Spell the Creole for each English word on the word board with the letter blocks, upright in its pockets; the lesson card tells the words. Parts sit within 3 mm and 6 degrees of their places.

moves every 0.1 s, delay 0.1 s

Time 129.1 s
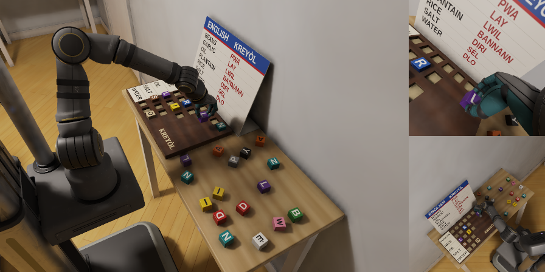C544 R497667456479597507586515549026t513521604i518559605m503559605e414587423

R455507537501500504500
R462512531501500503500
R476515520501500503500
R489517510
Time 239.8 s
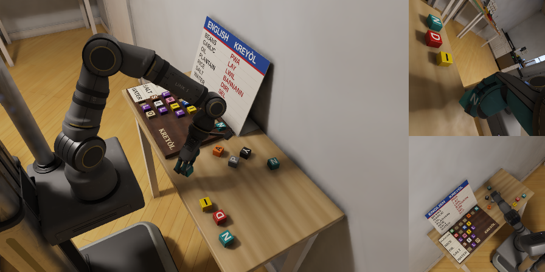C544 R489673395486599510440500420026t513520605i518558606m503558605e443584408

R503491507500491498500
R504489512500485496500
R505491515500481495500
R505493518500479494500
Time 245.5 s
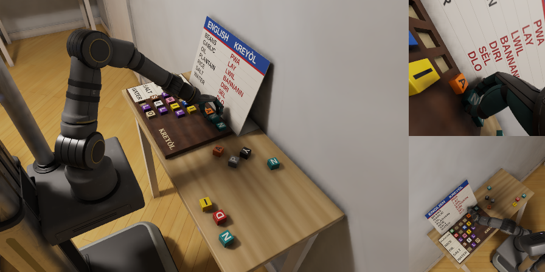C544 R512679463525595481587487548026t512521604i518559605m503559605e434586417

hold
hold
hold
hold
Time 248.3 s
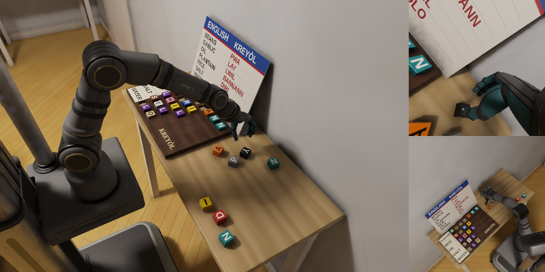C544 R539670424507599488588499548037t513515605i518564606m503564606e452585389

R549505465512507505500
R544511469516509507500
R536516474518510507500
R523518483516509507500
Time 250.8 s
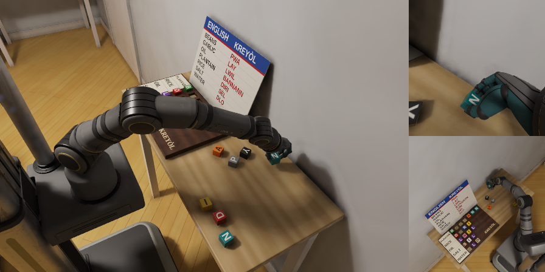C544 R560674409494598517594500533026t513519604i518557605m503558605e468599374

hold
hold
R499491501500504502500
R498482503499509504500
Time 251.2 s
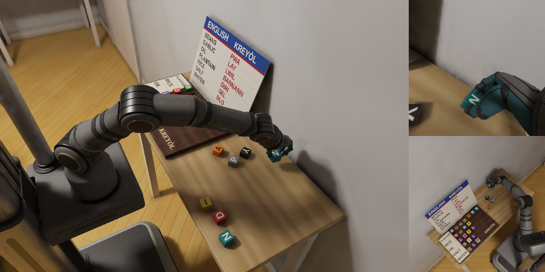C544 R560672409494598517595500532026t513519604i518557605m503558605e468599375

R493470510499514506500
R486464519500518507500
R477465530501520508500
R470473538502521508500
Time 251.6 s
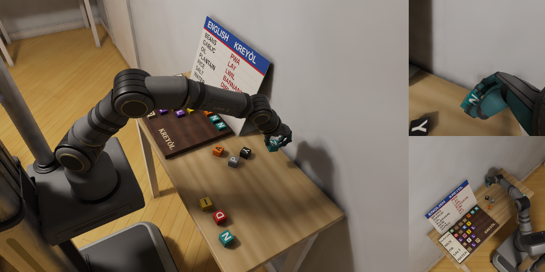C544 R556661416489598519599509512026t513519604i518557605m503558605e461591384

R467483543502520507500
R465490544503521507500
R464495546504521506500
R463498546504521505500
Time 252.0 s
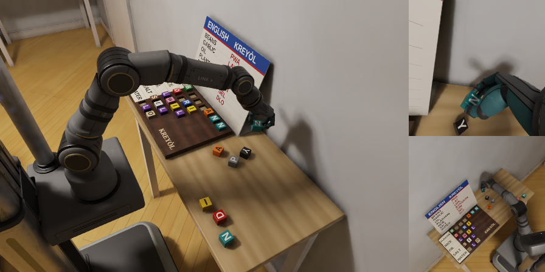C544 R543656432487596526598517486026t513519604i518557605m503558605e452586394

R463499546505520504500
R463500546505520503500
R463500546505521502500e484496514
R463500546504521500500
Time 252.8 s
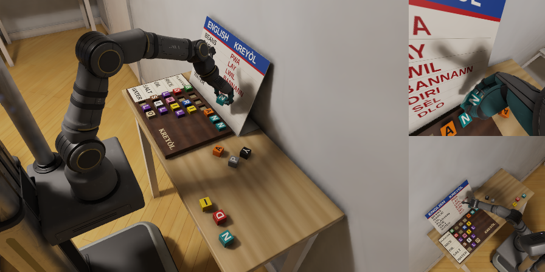C544 R516656467502592539578523442026t513519604i518557605m503558605e441584408

R462502547502520498500
R463506546501520498500t502512498
R465516544501520498500
R468525539500520497500
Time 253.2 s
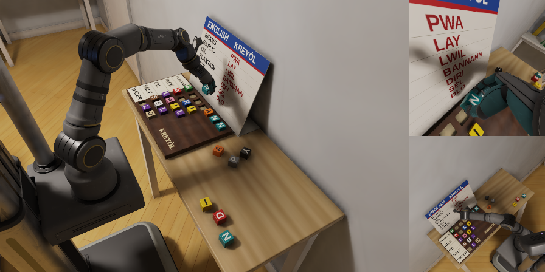C544 R503658484514591538562522425026t513519605i518557605m503558605e439589420

R476534529500518498500
R485537518500514499500
R494532508501508500500
R498524502501504500500
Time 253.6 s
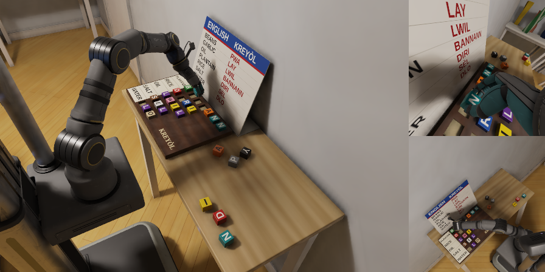C544 R496671492523591534547521414026t513519605i518557605m503558605e439598431

R500513499
R501506499500500500500
hold
hold
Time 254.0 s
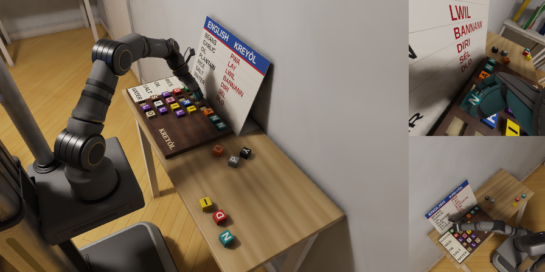C544 R496674492523591534546521414026t513519605i518557605m503558605e440599432

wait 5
R500499498500499500500
R500500497500498499500
R500504497
R500507498
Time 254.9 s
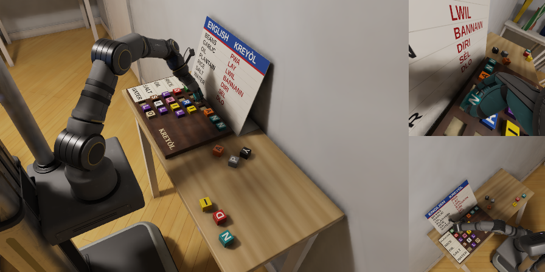C544 R496675492524591535548520415026t513519605i518557605m503558605e439598431

R501507498
R500504497
R500502496
R500501496
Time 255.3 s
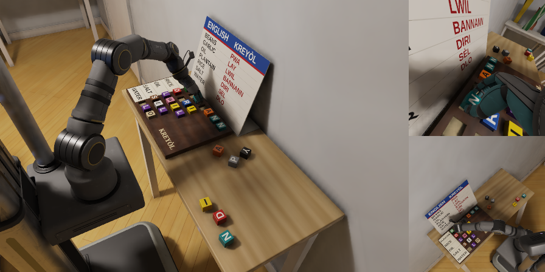C544 R496677491524591535548520415026t514519605i518557605m503558605e439598431

R501502498497499501500
R501503501493500502500t499512497
R502504504487500504500
R503506506483500506500
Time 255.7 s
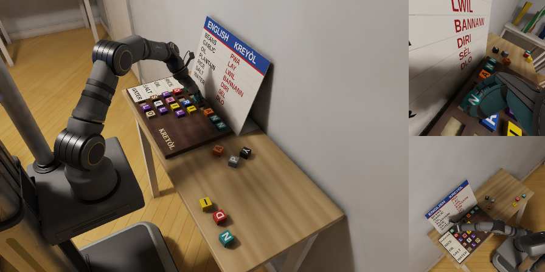C544 R496678492522594528548515413026t514519605i518557605m503557605e440602434

R502505504486500505500
hold
hold
hold
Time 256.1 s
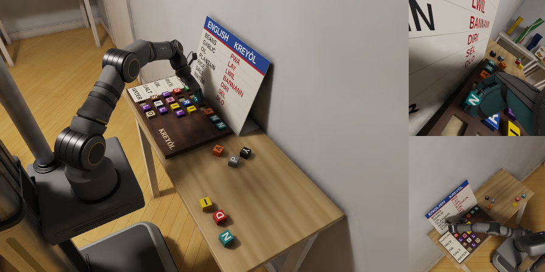C544 R496679492517597516547506412026t513519605i518557605m503557605e442609438

hold
R501501501495500501500t500506499i500497500m500499500
R502502502492500502500t500499500i500499500m500499500
R501503502492500502500i500501500m500501500
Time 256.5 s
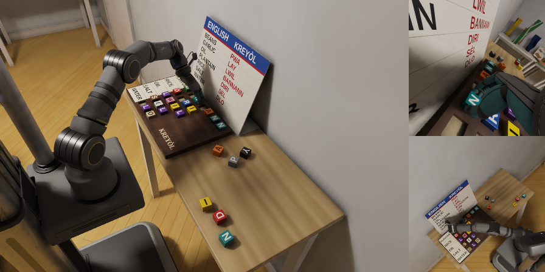C544 R497680493516598511547502412027t513518605i518557606m503558606e443613440

R501501501t500499500i500501500m500502500
R500500500t500499500i500503500m500503500
R500500500t500497500i500503500m500504500
Rt500496500i500505500m500506500
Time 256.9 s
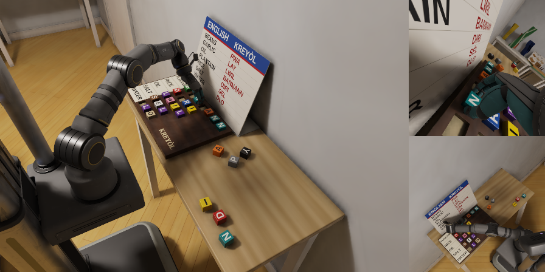C544 R497680493515598508547500412031t513516605i518560606m503560605e443616442

R500499500t500498500m500506500
R500494500m500506500
R501488499t500501500m500503500
R502481493500501501500m500499500
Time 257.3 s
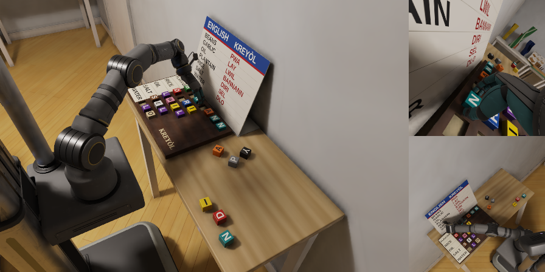C544 R497678493515598508547500412038t513514605i518564606m503566605e443616441

R503477485501503501500
R505479470501508502500
R507485456501513502500
R508491444501516503500e506464470
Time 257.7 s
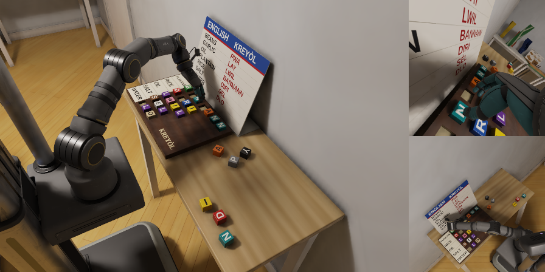C544 R498672486514599508542501409037t513515605i518564606m503564605e443609438

R509495438501517503500
R509497435501517504500
R510499435501517504500
R510499435501517503500
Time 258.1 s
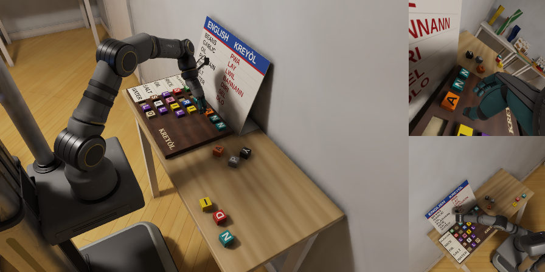C544 R500670464512599507522504403037t513515605i518564606m503564605e445597427

R510500435500517503500
R510500435500518503500
R511500435500518503500
R510499436500517503500
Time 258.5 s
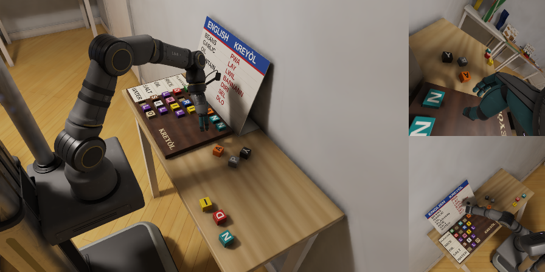C544 R504670438510599506497506400037t513515605i518564606m503564605e445588414

R510499436500517503500
R510499436500517503500
R510500436500517503500
R510500436500517503500
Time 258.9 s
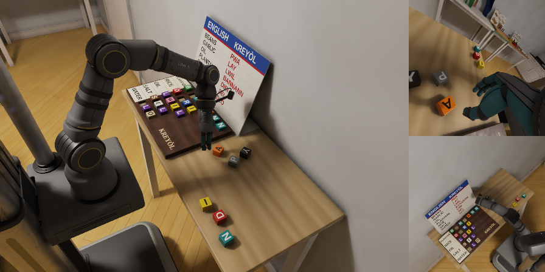C544 R507670414508600504476506403037t513515605i518564606m503564605e446585407

R509500436500517503500
R510499436500517502500
R510499436499517502500
R510500436499517502500
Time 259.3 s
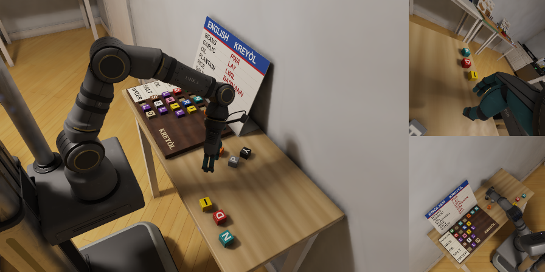C544 R510670391505600503455506411037t513515605i518564606m503564605e449585401

R510500436499517502500
R510500436499517502500
R509500437499517502500
R509502437499517502500
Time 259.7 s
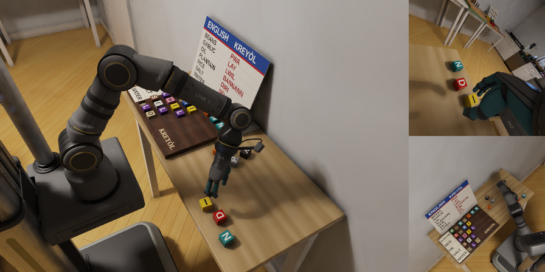C544 R513670367503600502437503423037t513515605i518564606m503564605e457589397

R509505438499517502500e527519478
R509511445499517502500
R507516454499516501500
R505518470499513501500
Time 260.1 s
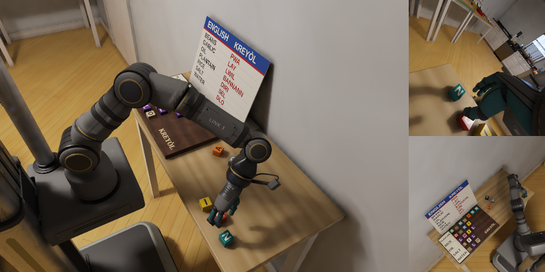C544 R516673347500600501422501438037t513515605i518564606m503564605e467597389

R502517483499510500500
R501512494
R500506498500503500500
R500502500
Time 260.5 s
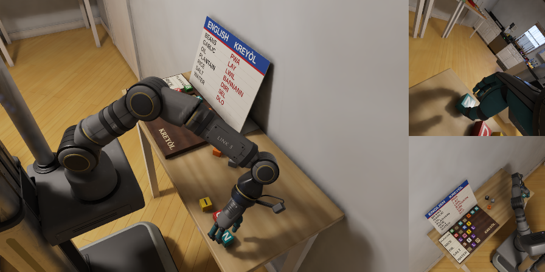C544 R517678342500600500416500446037t513515605i518564606m503564605e471601387

R500500500500500500500
hold
hold
hold
hold
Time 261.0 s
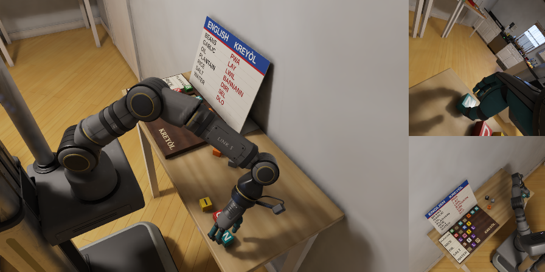C544 R517678342500600500416500446037t513515605i518564606m503564605e471601387

R500500501
hold
R500500501
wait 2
R500508501t500506500i500494500m500495500
R501515502500501500500
R501514502i500494500m500495500
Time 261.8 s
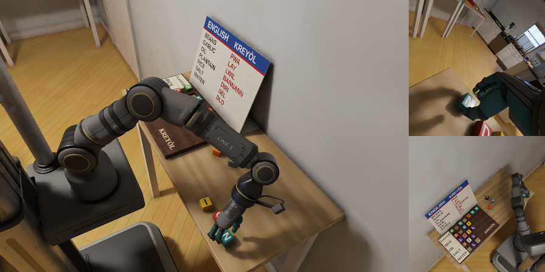C544 R517680343500600500416500446032t513517605i518561606m503562605e471602387

Ri500496500m500495500
R500501500i500498499m501500500
Rt500506499i500496499m500500499
R500498500t501511497i500494498m500499499
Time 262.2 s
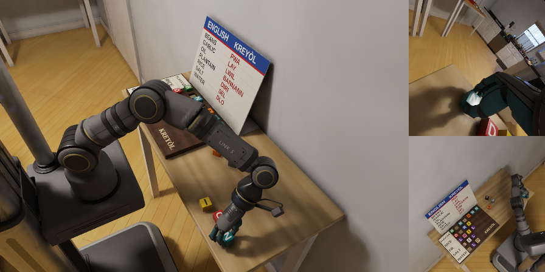C544 R517683343500600500416500446028t513518605i518558606m504559605e472603387

R500495500t501513497i499492498m500497499
R500487500
R500480500i499491498m500496499
R500476500
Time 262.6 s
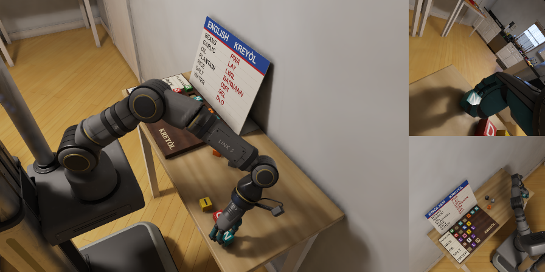C544 R517680343500600500416500446026t513520604i517558605m503559605e471601387

R500477500
R500485500
R500493500
hold
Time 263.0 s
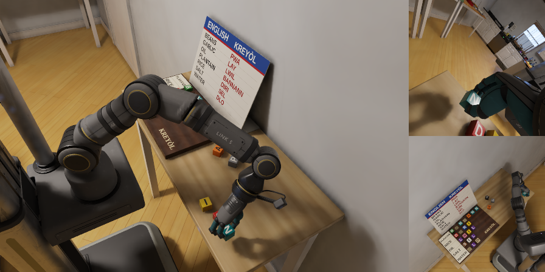C544 R517673343500600500416500446026t513520605i517558605m503559605e469599387

hold
hold
R500494506500495500500
R499489512500490499500
R497487522499484498500
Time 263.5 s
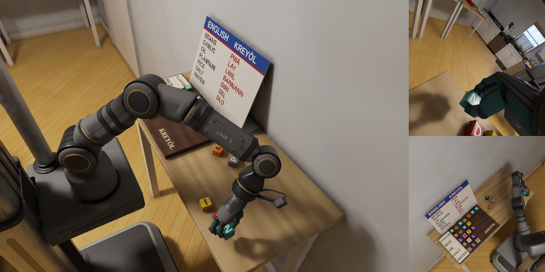C544 R517672343500600500416500445026t513520605i517558605m503559605e469599387

R496489529499481498500
R496492534499479498500
R495494536499478499500
R495497536499478499500
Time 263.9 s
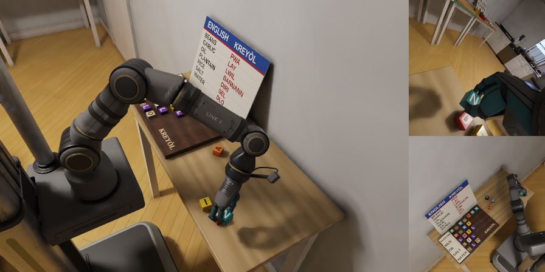C544 R516668354503600499433501425026t513520605i517558605m503559605e458590394

R495498536499477499500
R496499536499478498500
R496499536499478498500
R496499536498478498500
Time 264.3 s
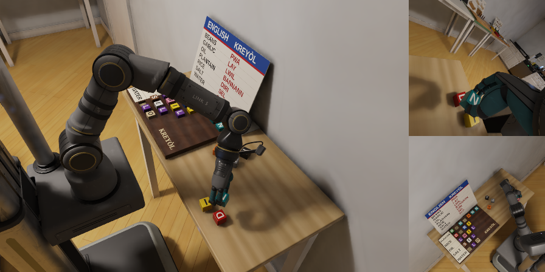C544 R514667366505600499454501411026t513520605i517558605m503559605e452585396

R496499535498477499500
R495500536498477499500
R495500535498478498500
R496500536498478498500
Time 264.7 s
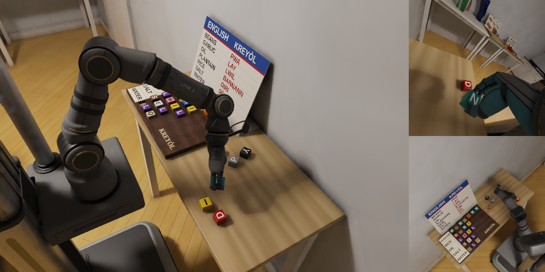C544 R512667381508600498485499401026t513520605i517558605m503559605e442581398

R496500536498478498500
R496500536497478499500
R496499536497478499500
R495500535497478499500
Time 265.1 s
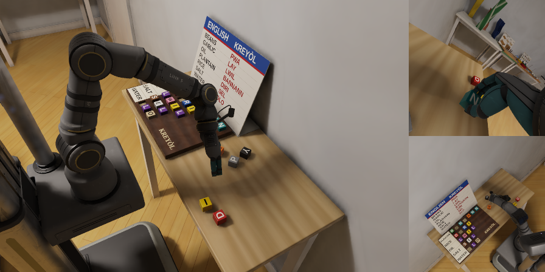C544 R511667394511599497513496401026t513520605i517558605m503559605e438580398

R495500535497477498500
R496500535497477498500
R496500536497478499500
R496500536497478499500
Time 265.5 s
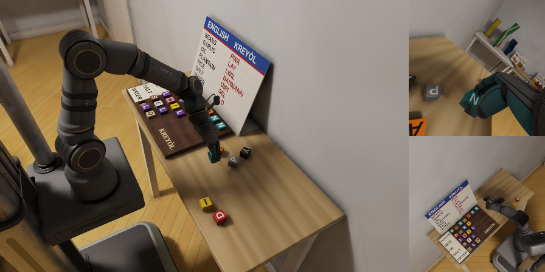C544 R510667405513599496537491408026t513520605i517558605m503559605e435579399

R496500536497478499500
R496500535496478499500
R495500536496478499500
R495500535496478499500
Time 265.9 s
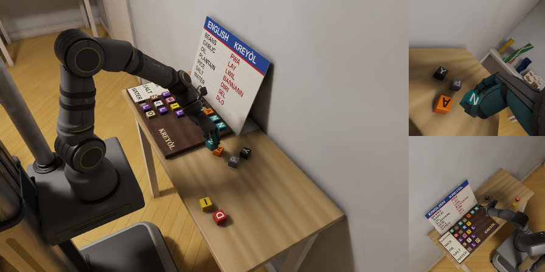C544 R508667420516599495564486424026t513520605i517558605m503559605e433579400

R496500535496478499500
R496500535496478499500
R496500536495478499500
R496499536495477499500
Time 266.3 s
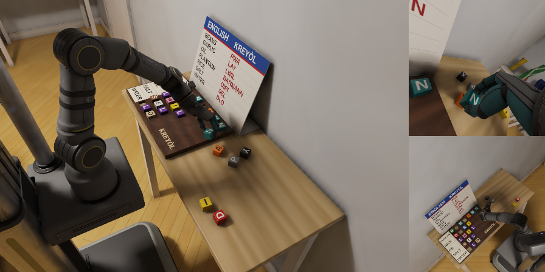C544 R506667433519598495582482446026t513520605i517558605m503559605e432579402

R496499535495478499500
R496500535496478499500
R496500535495478499500
R496500536495478499500
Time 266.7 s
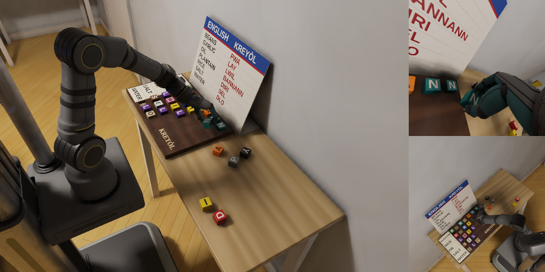C544 R505667447521598494593478472026t513520605i517558605m503559605e432580405

R496500536495478499500
R496500535495478499500
R496500535495478499500
R496500535494478500500
